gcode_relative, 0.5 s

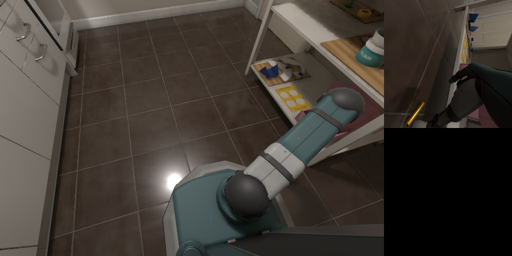R 294 -496 137, -24 -59 -77, 92 -39 0, 63, tips 15 -7 124, 15 100 125, 6 44 74. Base. Head -12 58. Camera 7 159 1012, 51 -10 -85, -20 -98 0

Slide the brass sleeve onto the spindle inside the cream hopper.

G91 G1 X0.2 Y0.6 Z-33.9 A0.0 B0.0 C0.0 S63.4
